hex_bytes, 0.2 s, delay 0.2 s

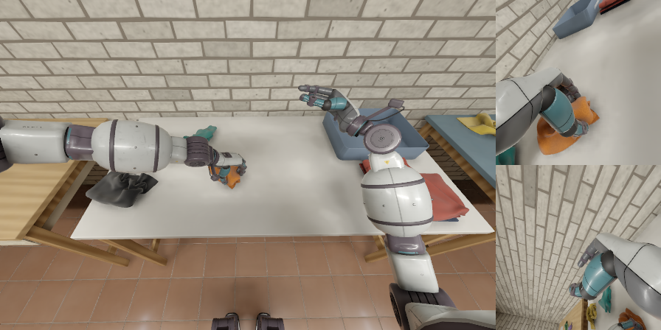R 178 295 513, -96 -20 18, 15 14 98, 29, tips 21 24 153, 22 92 155, 8 55 93. L -66 651 445, -1 100 -1, -77 -1 -64, 62, tips 21 -17 153, 30 -99 155, 6 -99 154. Base. Head 0 52. Camera 1482, 0 79 62, 100 0 0

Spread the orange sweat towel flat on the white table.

800800800800800800C178008008008008008008008008008008008008008008009677FF7AF80080085E8038008557FF800800800800800
